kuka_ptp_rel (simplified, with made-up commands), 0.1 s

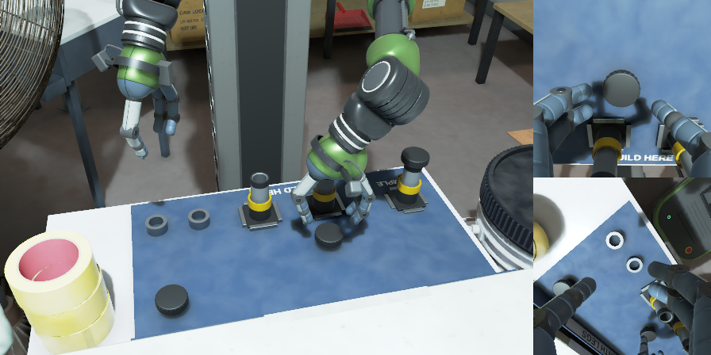R joints 3 -18 117 -21 -65 -147, 408 -276 197, 0 0 -100, -84 54 0, 52, tips 0 -35 146, 12 34 147, -12 34 147. L joints -20 17 58 42 -69 92, 517 -10 77, 0 0 -100, -9 -100 0, 59, tips 0 38 145, 12 -38 147, -12 -37 147. Torso joints 816. Base. Camera 1112 -255 663, -76 17 -63, 22 98 0

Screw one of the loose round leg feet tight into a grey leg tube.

R: GRIP(51.9)
L: PTP_REL {A1 0.00, A2 0.41, A3 -1.60, A4 0.30, A5 0.89, A6 -0.85}
